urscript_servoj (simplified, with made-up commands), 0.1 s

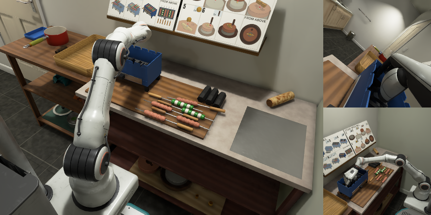R joints -16 44 64 41 72 -123, 721 401 993, 13 32 -94, -2 95 32, 21, tips 21 38 176, 21 97 178, 9 64 89, -14 61 79, -32 59 72. Torso joints 470. Base. Camera -224 -400 1678, 67 33 -66, 47 -88 3
servoj([-0.2861, 0.7691, 1.1113, 0.7088, 1.2622, -2.1386])
rq_move(215)
set_thumb([0.021, 0.038, 0.176])
set_index([0.021, 0.097, 0.178])
set_middle([0.009, 0.064, 0.089])
set_ring([-0.014, 0.061, 0.079])
set_little([-0.032, 0.059, 0.072])
set_torso([0.470])
set_base([0.000, 0.000, 0.0000])

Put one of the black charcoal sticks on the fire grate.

servoj([-0.2814, 0.7671, 1.1130, 0.7068, 1.2673, -2.1424])
rq_move(207)
set_thumb([0.021, 0.033, 0.177])
set_middle([0.009, 0.063, 0.089])
set_ring([-0.015, 0.061, 0.079])
set_little([-0.031, 0.059, 0.072])
set_base([0.000, 0.000, -0.0001])
